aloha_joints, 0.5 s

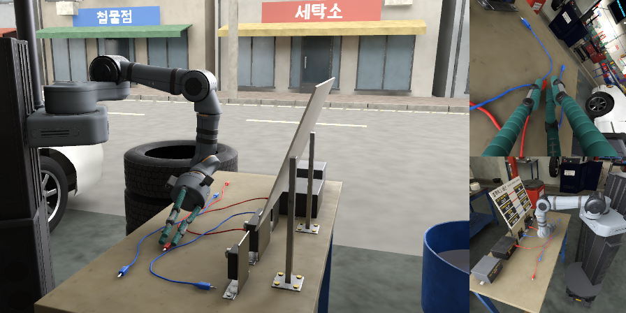R joints -41 75 89 95 110 -77 116, 283 -288 26, -50 -75 -42, -23 -35 91, 23. Torso joints 860. Base. Camera 154 -1252 461, 29 93 -23, 95 -30 1
[-0.718, 1.302, 1.559, 1.662, 1.917, -1.342, 2.033, 0.18, 0.860, 0.000, 0.000, 0.000]

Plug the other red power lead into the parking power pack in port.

[-0.740, 1.324, 1.558, 1.692, 1.904, -1.344, 2.067, 0.18, 0.860, 0.000, 0.000, 0.000]
